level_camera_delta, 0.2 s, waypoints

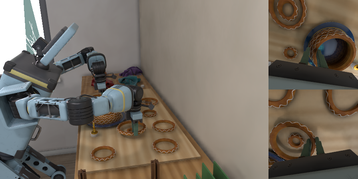R -17 606 1116, 0 100 -1, 28 -1 -96, 16. L -204 551 1431, 8 100 2, 16 1 -99, 24. Base. Camera 652, -1 32 95, 100 4 0

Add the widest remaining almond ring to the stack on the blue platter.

R471433533500500500495 L534503580500499499500 B499501500
